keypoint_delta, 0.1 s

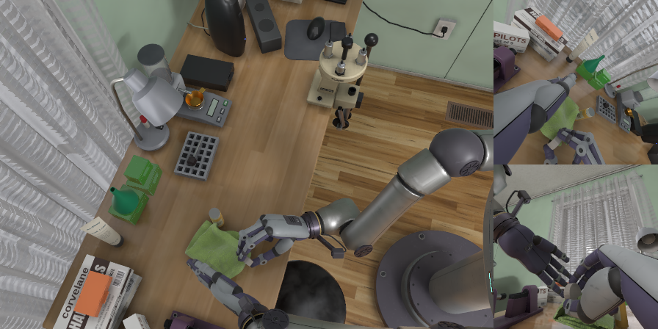R -66 944 185, -76 37 -54, -58 -76 29, 25, tips 17 31 137, 24 73 138, 6 72 138, -11 28 72. L -89 890 190, 15 31 94, 89 -46 0, 34, tips 61 -114 82, 33 -159 105, 6 -170 111, -22 -160 106. Camera 1025, -7 91 41, 100 7 0

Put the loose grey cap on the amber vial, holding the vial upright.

R497500496498499507513523497t501513497i500494498m500494498r500500501 L506485497502499499511496502t500500500i500500500m500500501r500499499
